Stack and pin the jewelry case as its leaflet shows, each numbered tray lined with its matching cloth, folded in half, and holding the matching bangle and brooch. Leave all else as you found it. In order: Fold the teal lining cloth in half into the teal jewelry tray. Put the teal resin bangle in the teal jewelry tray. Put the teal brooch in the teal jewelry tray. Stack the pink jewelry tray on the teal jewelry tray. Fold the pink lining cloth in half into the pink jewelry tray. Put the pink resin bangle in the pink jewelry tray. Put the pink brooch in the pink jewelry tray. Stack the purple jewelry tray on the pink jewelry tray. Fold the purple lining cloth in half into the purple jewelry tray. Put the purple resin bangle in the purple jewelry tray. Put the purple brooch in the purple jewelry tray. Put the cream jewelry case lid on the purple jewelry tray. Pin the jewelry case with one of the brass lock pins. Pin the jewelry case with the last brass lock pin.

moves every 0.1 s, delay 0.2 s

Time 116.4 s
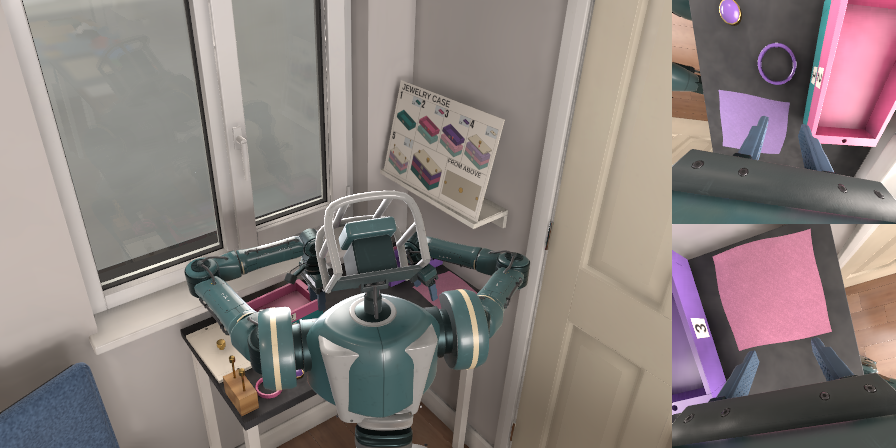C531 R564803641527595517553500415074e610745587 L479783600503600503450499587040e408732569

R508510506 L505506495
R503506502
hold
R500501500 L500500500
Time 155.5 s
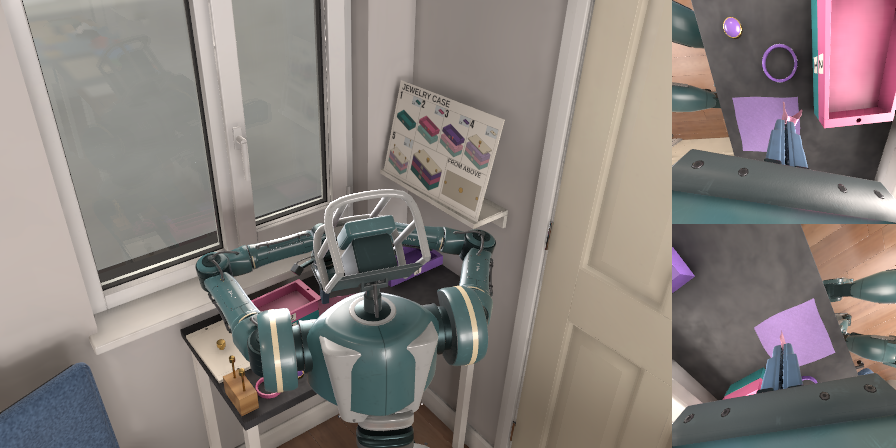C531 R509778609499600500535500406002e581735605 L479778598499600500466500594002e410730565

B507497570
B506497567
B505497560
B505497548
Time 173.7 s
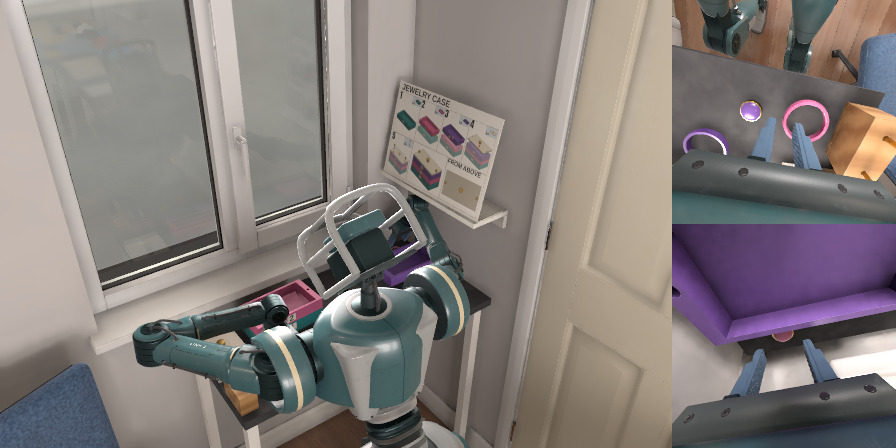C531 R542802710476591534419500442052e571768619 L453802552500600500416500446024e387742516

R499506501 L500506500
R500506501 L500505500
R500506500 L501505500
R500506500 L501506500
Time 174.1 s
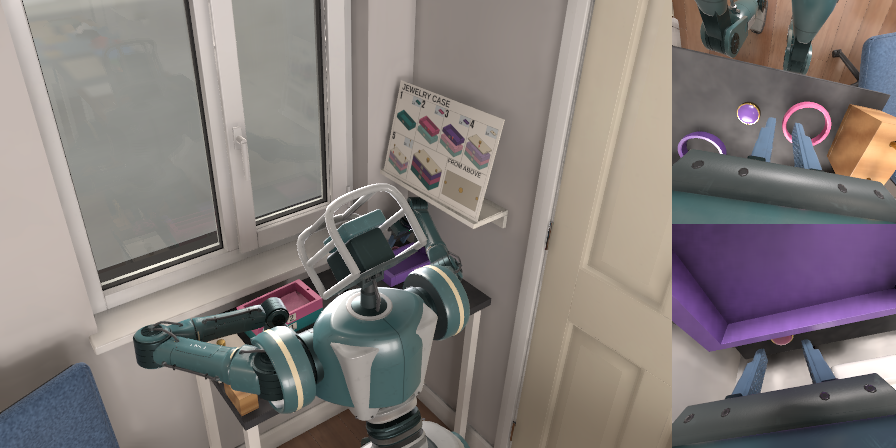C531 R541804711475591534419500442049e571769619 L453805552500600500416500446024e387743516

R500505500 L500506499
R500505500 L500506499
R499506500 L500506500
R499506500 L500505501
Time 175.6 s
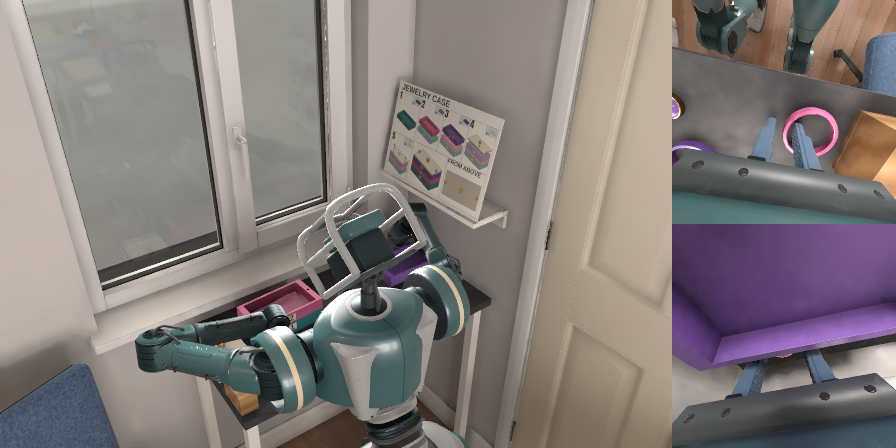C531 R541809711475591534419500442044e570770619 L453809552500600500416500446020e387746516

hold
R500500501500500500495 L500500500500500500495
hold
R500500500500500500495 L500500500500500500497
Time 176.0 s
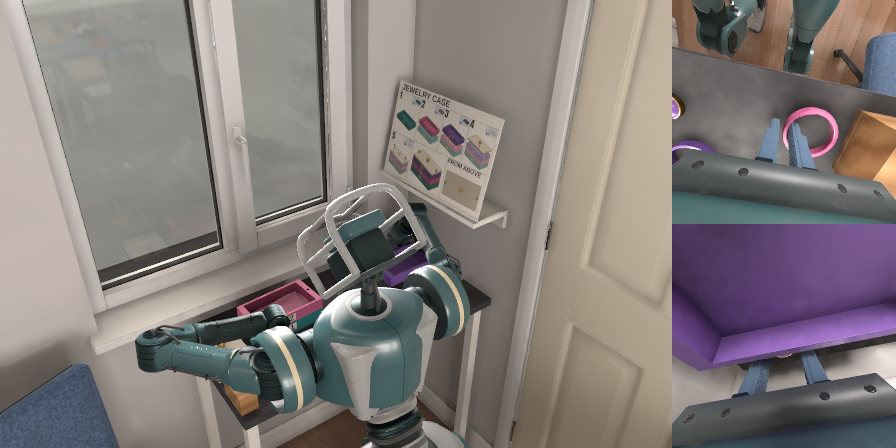C531 R541809711475591534419500442035e570770619 L453809552500600500416500446010e387746516

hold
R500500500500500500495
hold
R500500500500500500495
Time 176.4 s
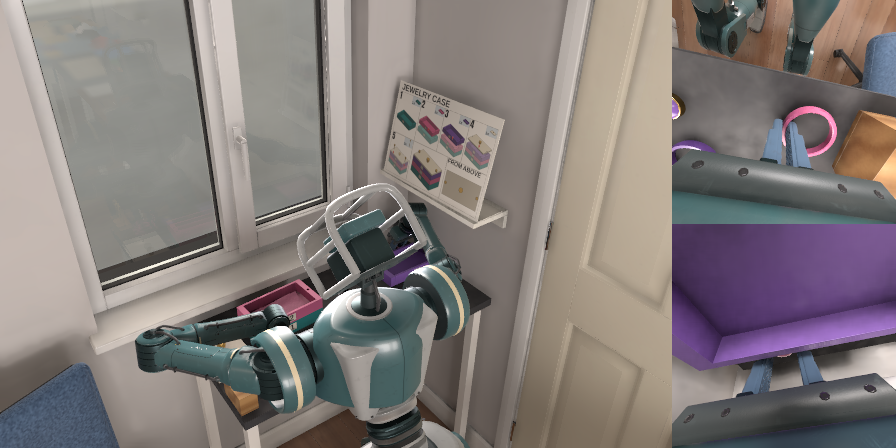C531 R541809711475591534419500442032e570770619 L453809552500600500416500446007e387746516

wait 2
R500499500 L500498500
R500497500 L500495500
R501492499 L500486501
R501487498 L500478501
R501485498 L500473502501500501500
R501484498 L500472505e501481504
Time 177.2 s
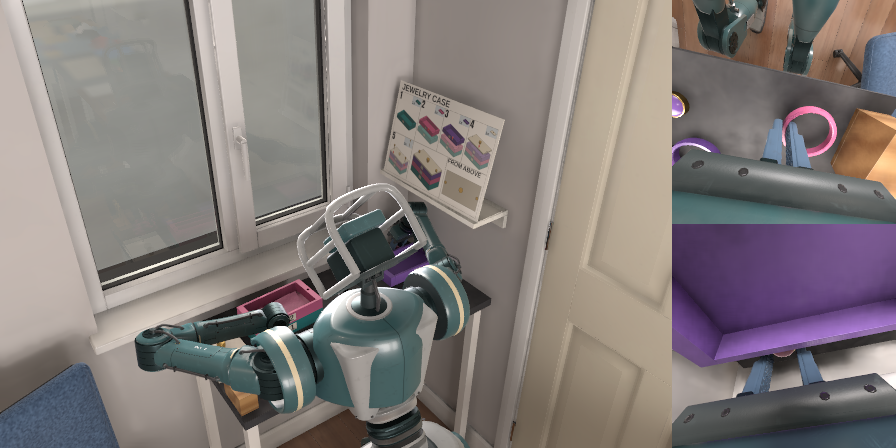C531 R541807710475591534419500442032e571769619 L453805552500600500416500446007e387743516

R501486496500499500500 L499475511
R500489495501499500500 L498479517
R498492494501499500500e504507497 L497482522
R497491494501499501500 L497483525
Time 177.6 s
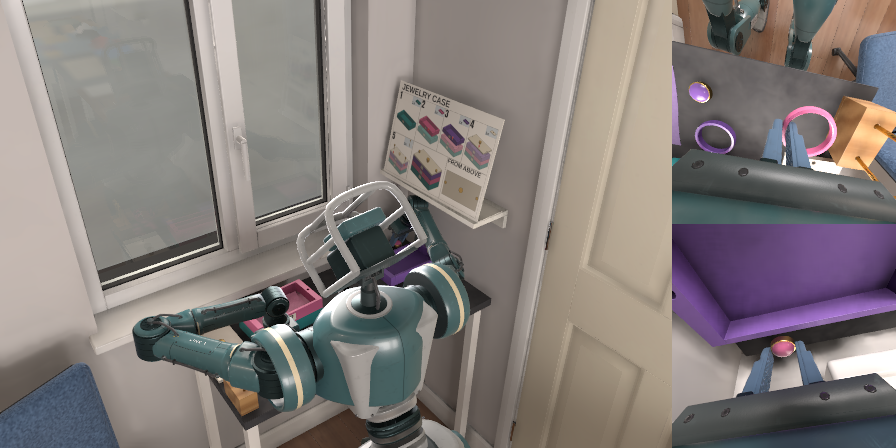C531 R542801709475590535419500441032e573768618 L453794555500600501416500446007e387736519

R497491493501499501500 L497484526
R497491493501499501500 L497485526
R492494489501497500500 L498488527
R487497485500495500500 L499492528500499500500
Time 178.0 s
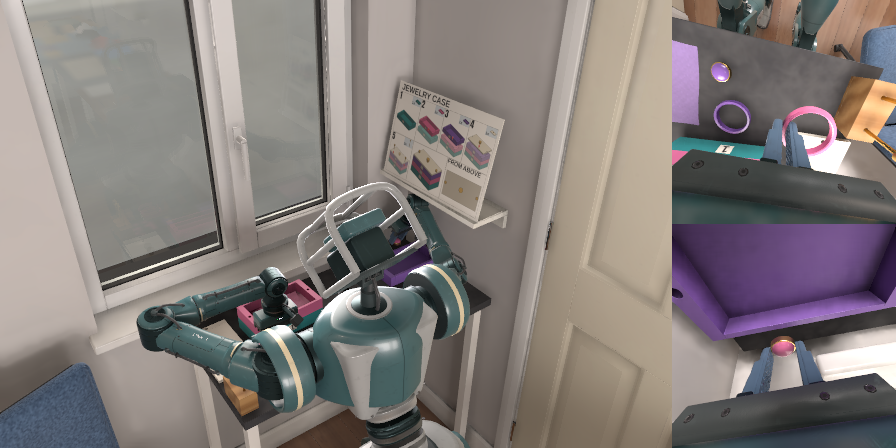C531 R540797706473589536420500440032e575770617 L451787566500600500416500446007e390733524

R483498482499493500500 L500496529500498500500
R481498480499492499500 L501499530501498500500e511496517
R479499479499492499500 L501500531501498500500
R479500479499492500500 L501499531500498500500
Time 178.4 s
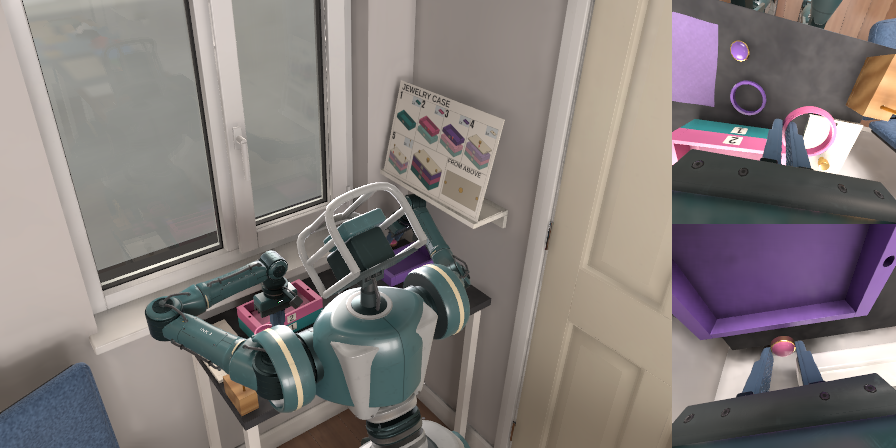C531 R535795700471590534425500434032e576773615 L451784579500600500417500444007e394732531

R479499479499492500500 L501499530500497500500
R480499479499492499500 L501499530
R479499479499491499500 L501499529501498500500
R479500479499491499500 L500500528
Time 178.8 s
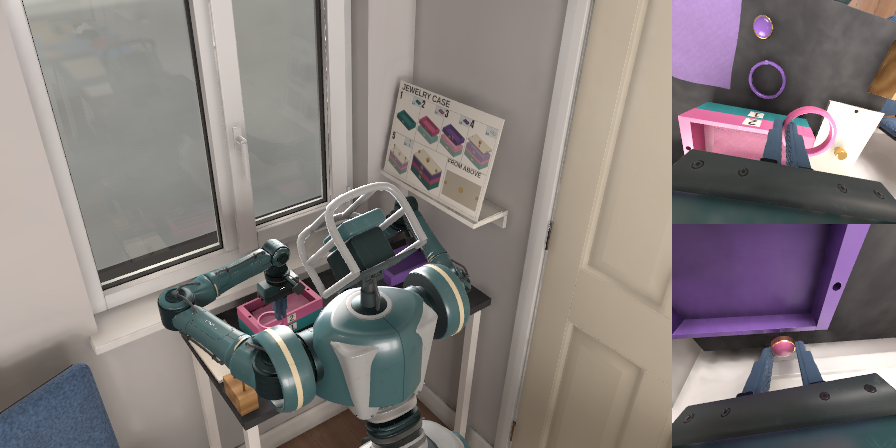C531 R527795692468590530432500426032e576776614 L452783590500600500419500442007e398732537

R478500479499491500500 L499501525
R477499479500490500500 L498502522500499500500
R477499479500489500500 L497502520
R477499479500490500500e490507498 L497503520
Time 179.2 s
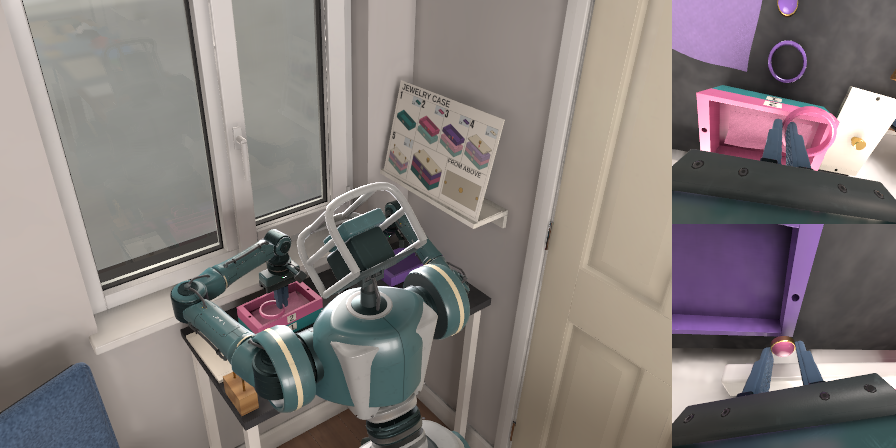C531 R516795681465591524444500417032e574778613 L452783604500600500420500440007e405732545

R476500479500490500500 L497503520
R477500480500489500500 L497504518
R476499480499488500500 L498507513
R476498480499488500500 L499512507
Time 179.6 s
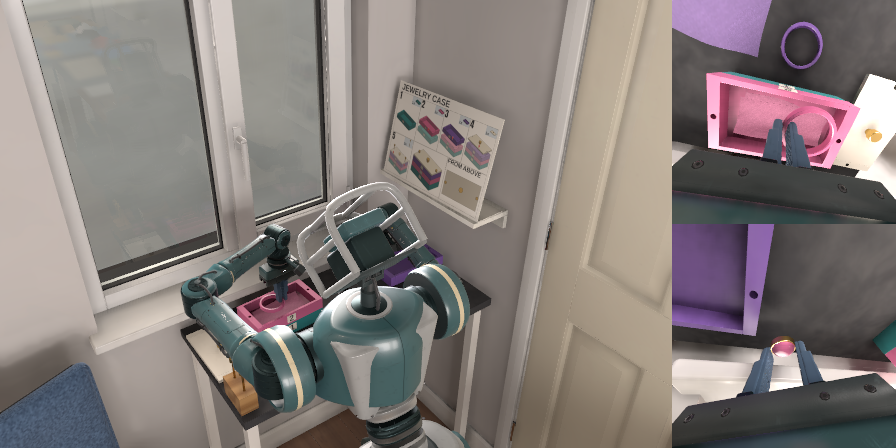C531 R506794672462591518458501409032e570781612 L450785612500600500420500440007e410733549

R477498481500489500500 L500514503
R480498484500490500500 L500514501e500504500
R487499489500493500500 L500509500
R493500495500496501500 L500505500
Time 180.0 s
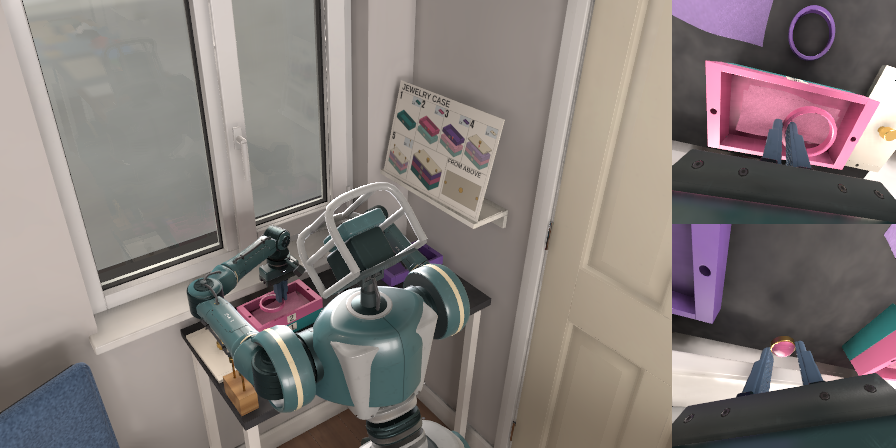C531 R496793664460591511474500403032e565781613 L450790615500600500420500439007e411736550

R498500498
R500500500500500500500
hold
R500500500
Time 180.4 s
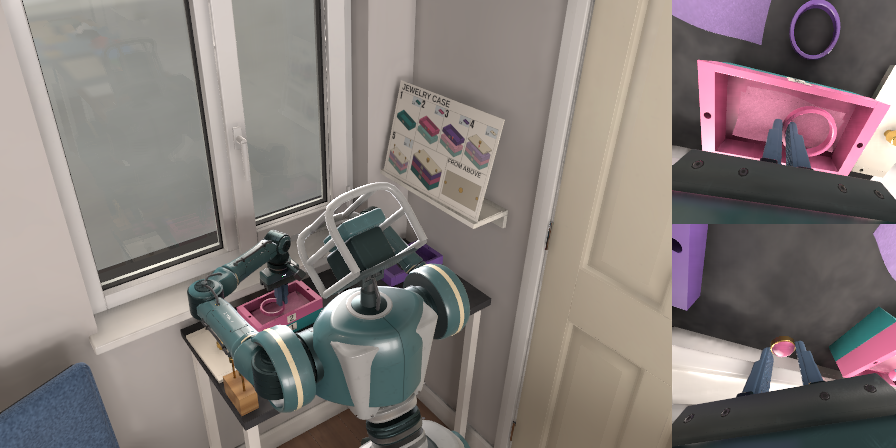C531 R493793661458591509479500402032e565781613 L450792615500600500420500439007e411736550

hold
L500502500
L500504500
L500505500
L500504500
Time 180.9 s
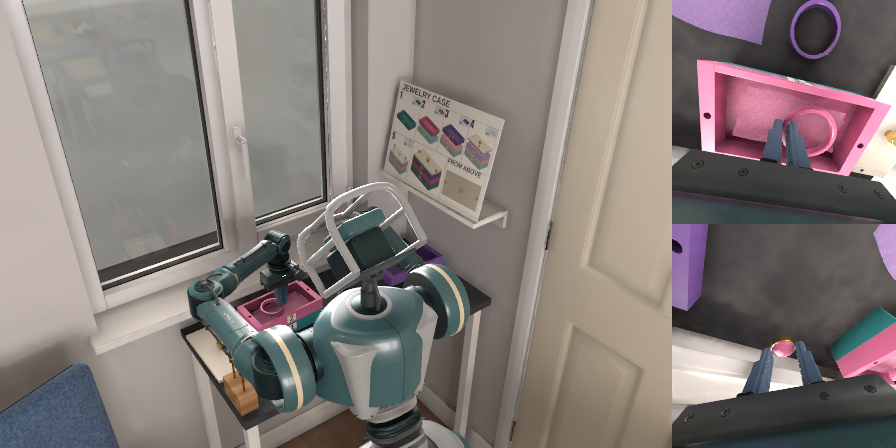C531 R493793661459591509479500402032e565781613 L450793615500600500420500439007e411736550

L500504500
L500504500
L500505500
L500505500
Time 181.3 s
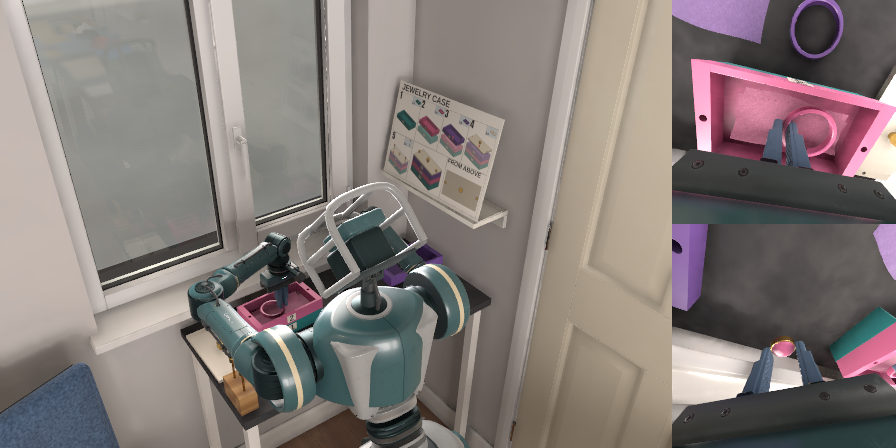C531 R493793661459591509479500402032e565781613 L450795615500600500420500439007e411737550

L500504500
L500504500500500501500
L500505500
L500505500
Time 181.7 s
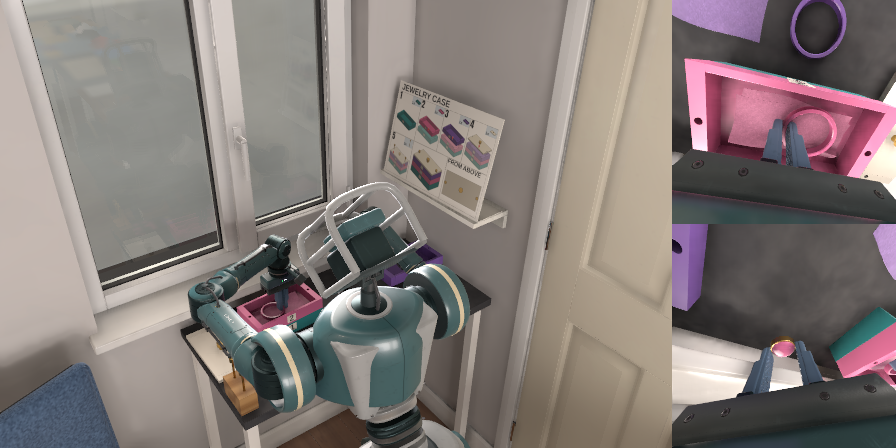C531 R493793661459591509479500402032e565781613 L450796615500600500420500439007e411738550

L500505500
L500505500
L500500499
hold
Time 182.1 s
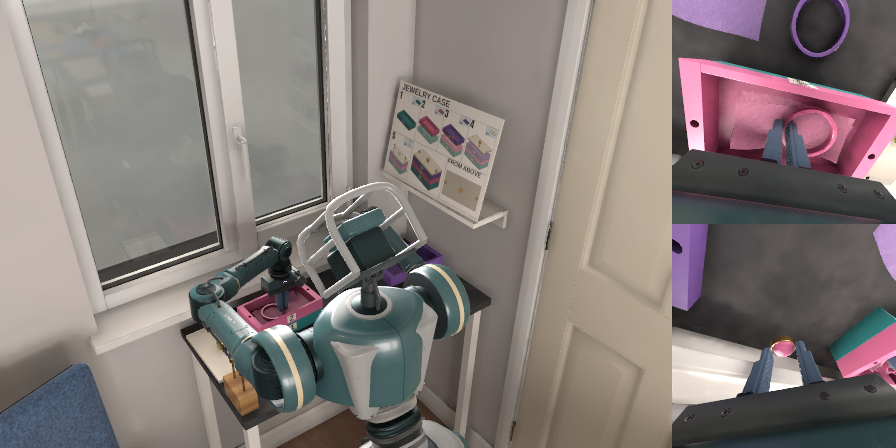C531 R493793661459591509479500402032e565781613 L450798615499600501420500439007e412739550

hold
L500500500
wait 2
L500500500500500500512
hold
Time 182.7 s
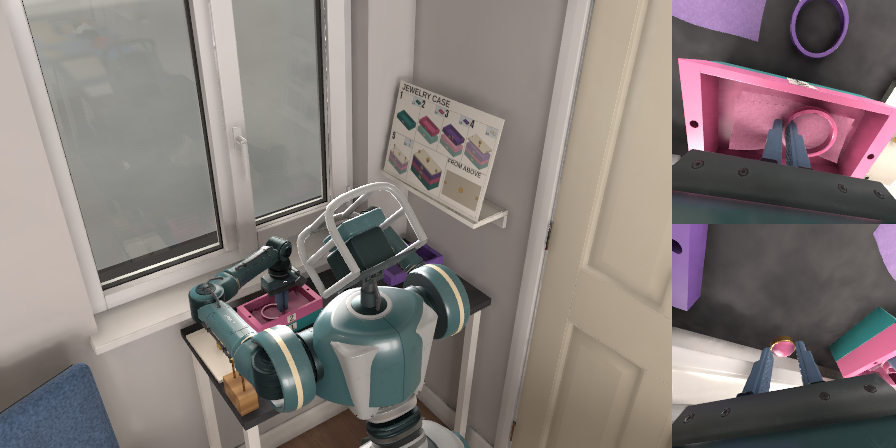C531 R493793661459591509479500402032e565781613 L450797615499600500420500439007e412739550

hold
hold
hold
hold
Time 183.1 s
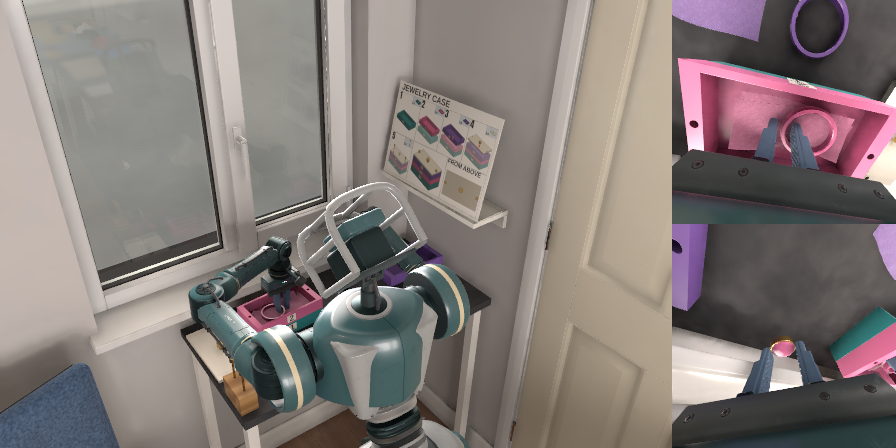C531 R493793661459591509479500402032e565781613 L450797615499600500420500439019e412739550

R499499499 L500498500
R498499498500499500500 L500494500
R495496496500497500500 L500484500
R493494493500495500500 L499476500500501499503
R491493490500493500500 L497473498500503499500
R489493489500492500500 L495475496500506500508
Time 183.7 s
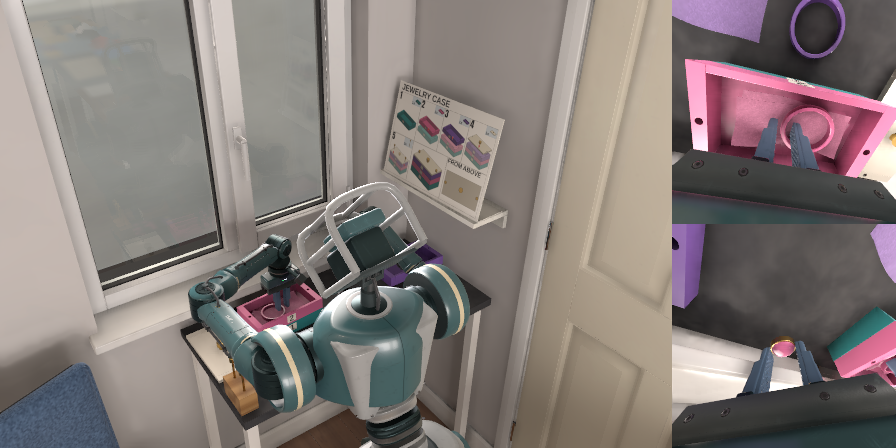C531 R492793660459591508481500402032e564781613 L450794615500600500420500439019e411738550

R488494488500491500500 L491481493500511500500
R488495487500491500500 L488487491499515500507
R488496487500491500500 L486490489499516500500
R488496487500490500500 L486491489500517500507
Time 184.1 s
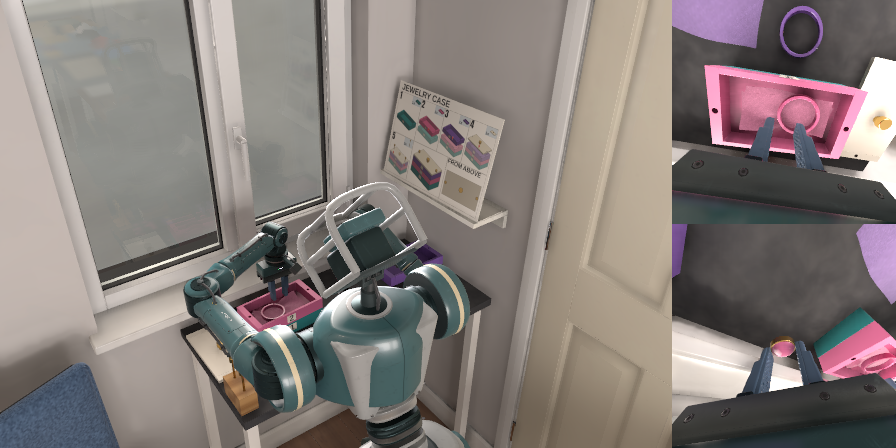C531 R487789655458591503494500400032e560780614 L447783613500600500413500450032e408733547

R488495487499490500500 L485491489500517500500e488494488
R488495487500490500500e494495503 L485491489500517500506e489493488
R488496486500490500500e499492505 L486491489500517500500
R488495487500491500500e500490506 L486490489499517500507
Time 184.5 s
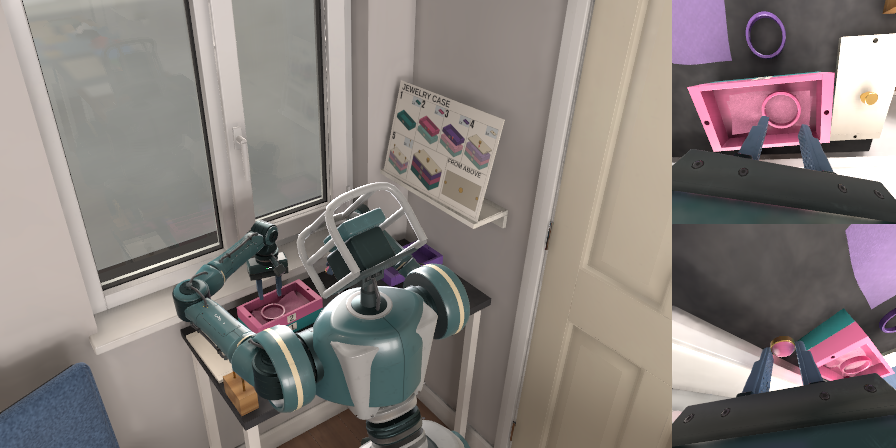C531 R482787649458591496509500400032e557778615 L441779608500600500404500474046e403730542

R488495487500491500500e497491505 L486490489499517500500
R488496487500491500500e496492504 L486491489500517500507
R488497487499491501500e494494503 L487492490501516499500
R488497487499491501500e494494503 L488492491501516499507
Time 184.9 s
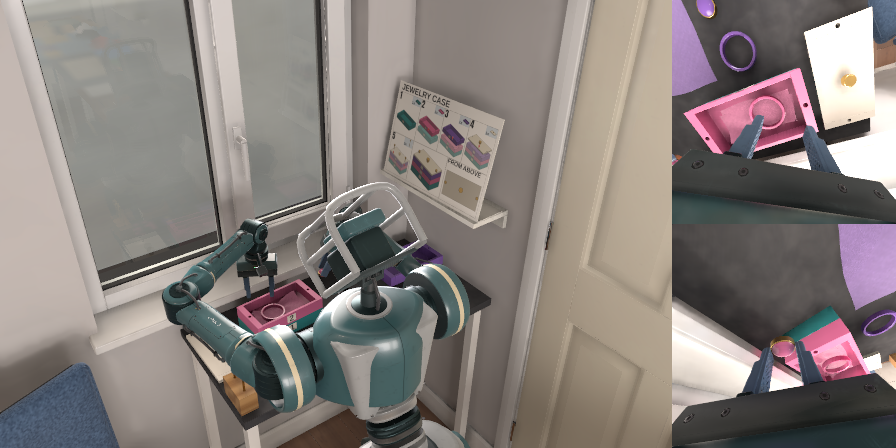C531 R477786644459591491521500402032e556775617 L435775604500600500400500496056e399729538

R487499487500492500500e492495503 L490493492503517499500
R487499487501493500500 L491494494504516498508
R487500487500493500500 L492495495504516497500
R487500487500493500500e491496501 L493495495504516497508
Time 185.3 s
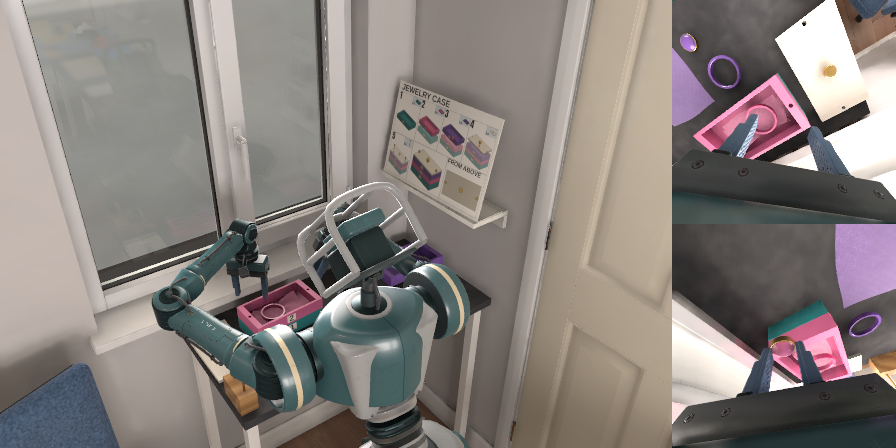C531 R471785638460591485535500406032e552772619 L430772600502600504403501524074e394729530

R487501487500493500500e491496501 L493495494505516497500
R487501488500493500500 L493495494505516497508
R487501488500493500500 L492495495505516497500
R487500487500493500500 L492495495504516497508
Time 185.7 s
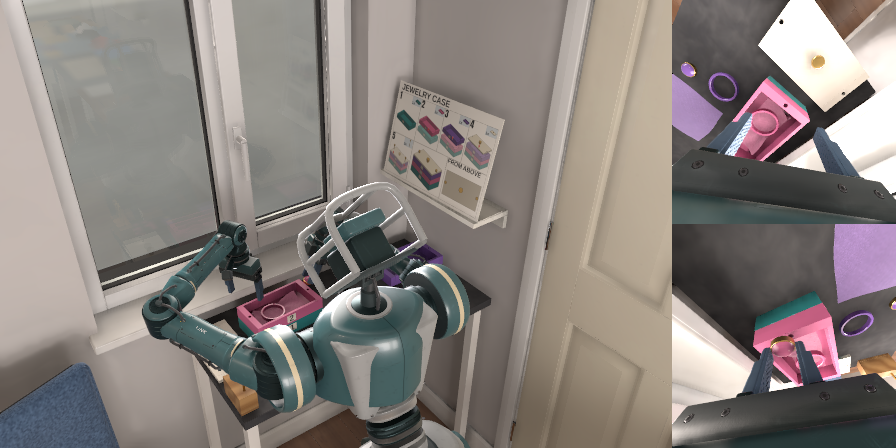C531 R466785633462591482544500410032e549771619 L427770598507599509410503544086e391730526

R487500487500493500500e491495501 L493494494504516497500
R487501487500493500500e493491503 L494495494505516497507
R488502489500494500500e493493502 L493495494505515498500
R489505490500494500500 L494495494504513498500
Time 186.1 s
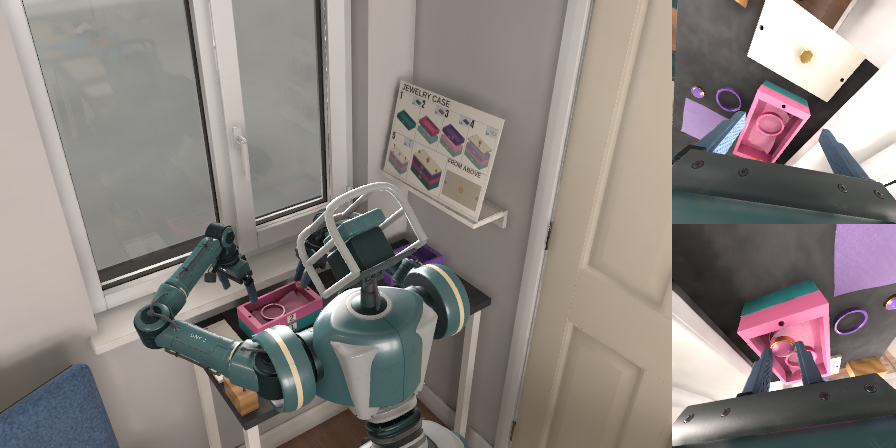C531 R460785626465591477554500416032e544769619 L423767595515598514426502567106e387732518

R492512493500496501500 L496496497502509498500
R496518496 L497498499501505499500
R499515499500499500500
R500508500
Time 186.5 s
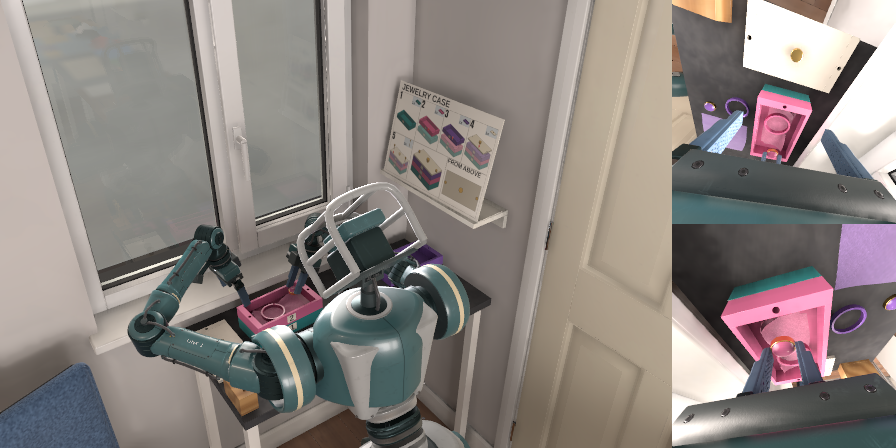C531 R456789623466591475560500420032e542770618 L421765593521597516438500579109e386733516

R500503500
hold
hold
hold
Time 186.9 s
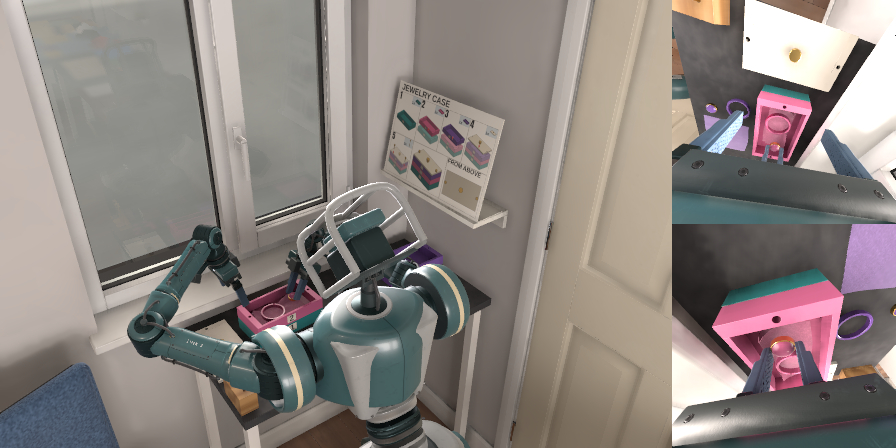C531 R456792623466591475561500421032e542771618 L420765593521597516439500579109e386733515

R500501500
R500503500
R500504500
R500505500
R500505500
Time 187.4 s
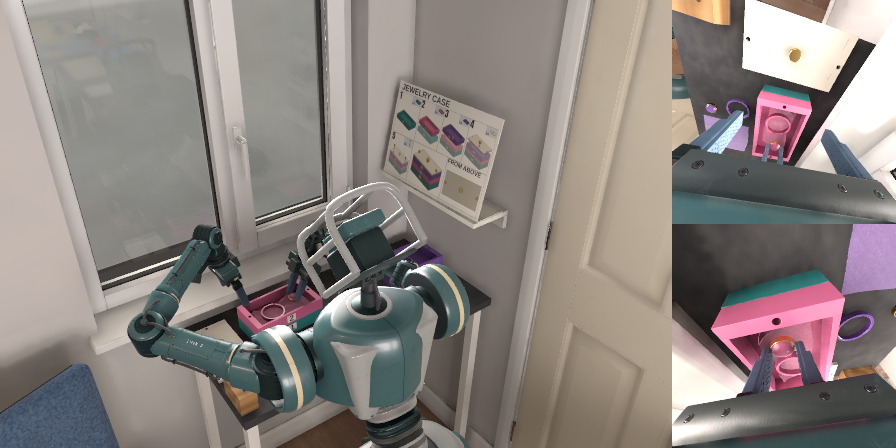C531 R456793623466591475561500420032e542771618 L420765593521597516439500579109e386733516

R500505500
R500505500
R500505500
R500504500499501500500
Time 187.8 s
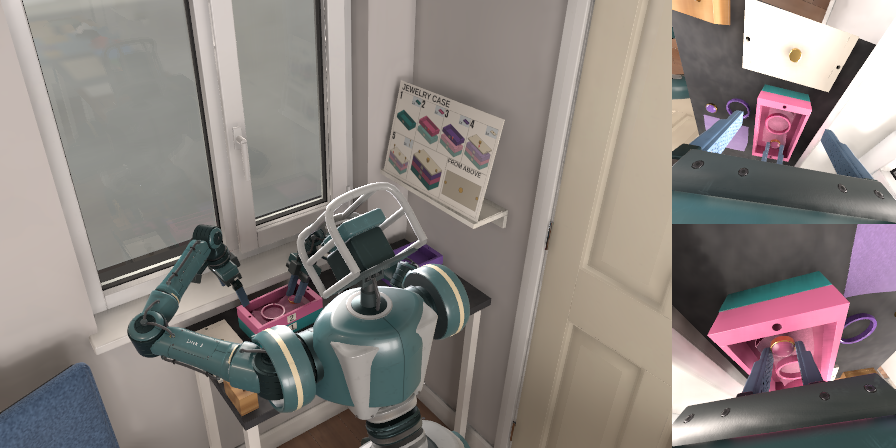C531 R456795623466591475561500421032e542772617 L421765593521597516439500579109e386733516

R500504500
R500505500500500500500
R500505499
R500500500500500500500
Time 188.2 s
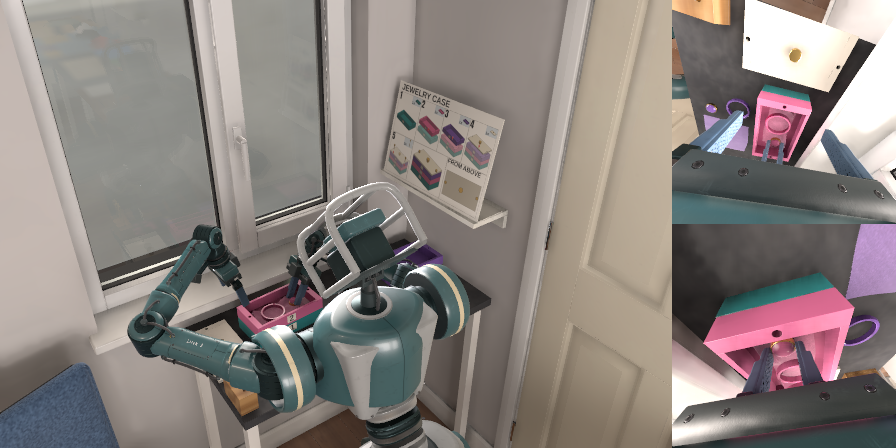C531 R456797622466590474560500420032e543773617 L421765593521597516439500579109e386733516

R501500500500500500504
hold
hold
hold
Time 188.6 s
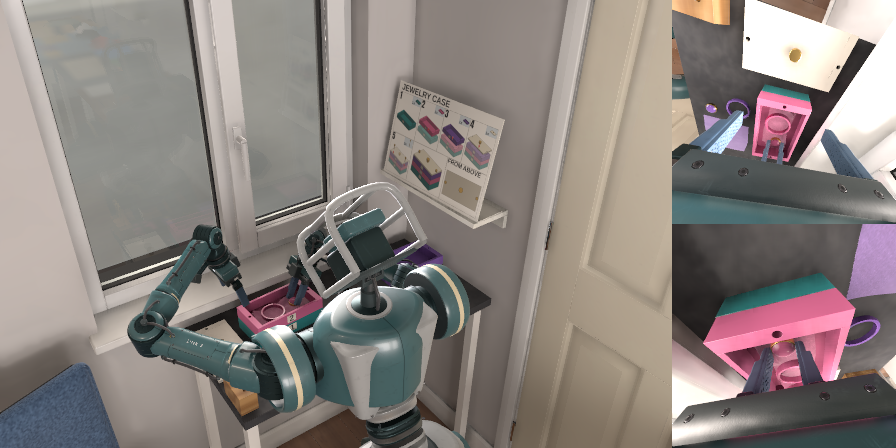C531 R456797622466590474560500420032e543773617 L421765593521597516439500579109e386733516

hold
R500500500500500499510
hold
hold
hold
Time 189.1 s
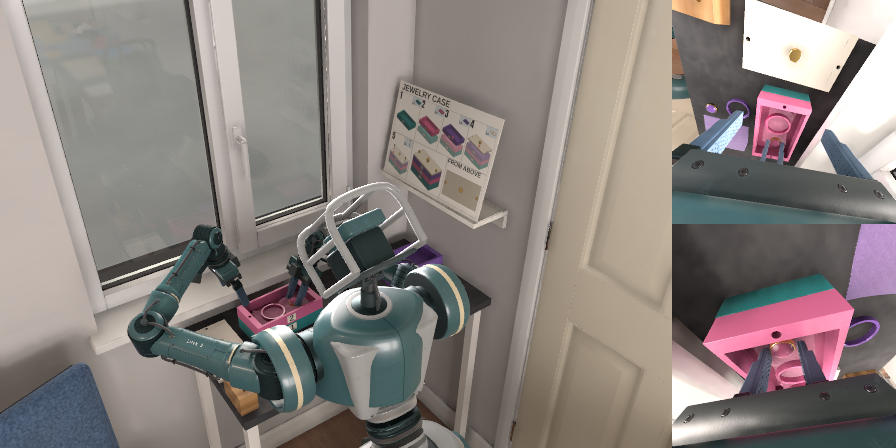C531 R456797622467591474560500420042e543773617 L420765593521597516439500579109e386733516

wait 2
R500498500
R500496500
R501488501
R502481501
R504478502
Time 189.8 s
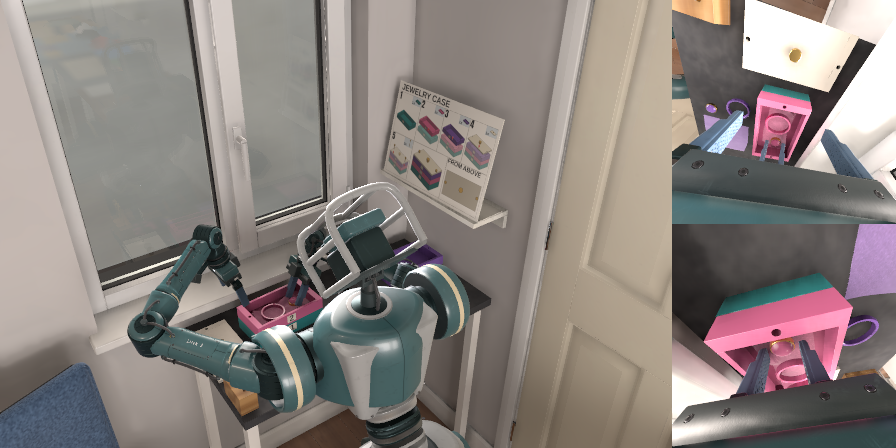C531 R456796622467591474560500420042e542772618 L420765593521597516439500579109e386733516

R507480503
R514484505
R519489507
R521493508
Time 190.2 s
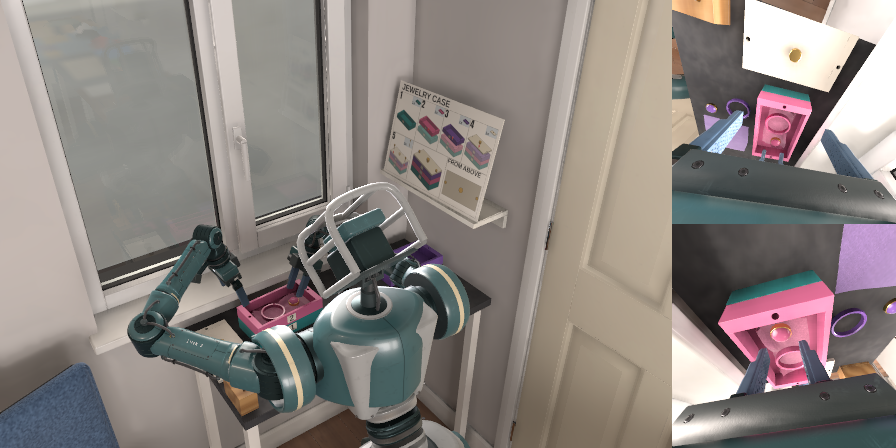C531 R458788623466591474560500420042e543769619 L420765593521597516439500579109e386733516

R520495507e518496504
R513496504e515493504
R506498502e509493503
Re504496502
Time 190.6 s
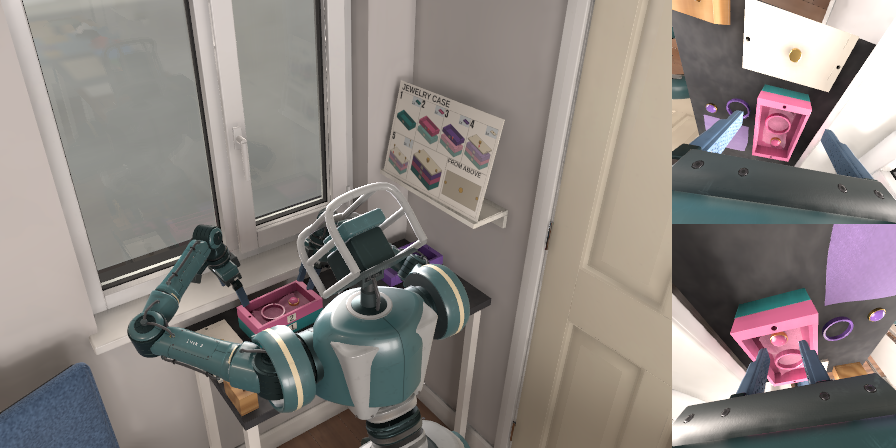C531 R467784627466591474560500420042e551766621 L421765593521597516439500579109e386733516

hold
hold
hold
R501500501 L501500501
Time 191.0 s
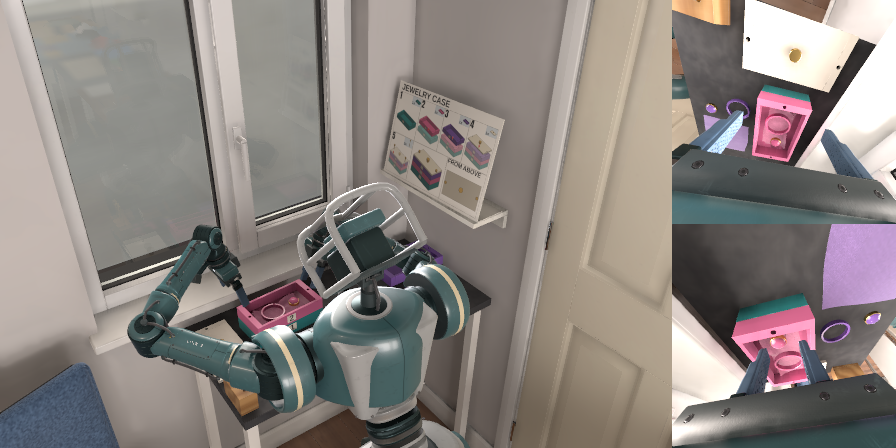C531 R468784627466591474560500420042e552765622 L420765593521597516439500579109e386733516

R502500502 L502500502 B500502500
R504500504 L504500503 B499505500
R505500504 L505500504 B499507501
R507500505 L506500505 B499508501
